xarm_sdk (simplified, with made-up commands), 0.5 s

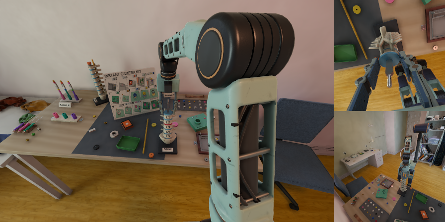R 524 116 287, -1 0 -100, -4 -100 0, 46. Base. Camera 6 133 703, 77 -2 -63, -2 -100 0
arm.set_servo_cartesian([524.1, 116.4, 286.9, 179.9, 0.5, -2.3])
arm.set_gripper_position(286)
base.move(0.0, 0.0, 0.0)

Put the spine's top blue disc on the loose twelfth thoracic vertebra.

arm.set_servo_cartesian([524.2, 116.3, 340.9, 179.9, 0.5, -2.3])
arm.set_gripper_position(239)
